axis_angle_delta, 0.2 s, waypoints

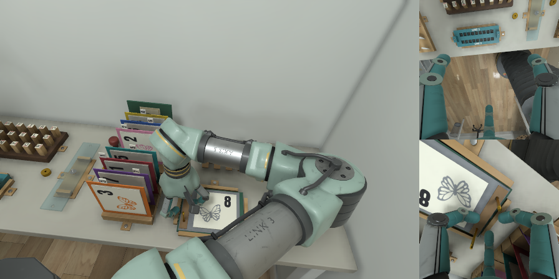R 327 -381 24, -3 -4 -100, 39 92 -5, 36, tips 0 -26 133, 22 13 133, -22 13 133. L 484 165 328, 0 0 -100, 0 -100 0, 142, tips 0 82 147, 71 -41 147, -71 -41 147. Base. Camera 13 -316 595, 65 -26 -71, -32 -94 5

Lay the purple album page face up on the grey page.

right position: 0.0 0.0 3.5; gripper: 3.6; thumb: 0.0 -0.1 0.0; index: 0.0 0.0 -0.1; middle: 0.0 0.0 0.0
left position: -0.1 0.0 0.0; rotation: -0.74 -0.57 0.35 0.1
base: 0.0 0.0 0.0
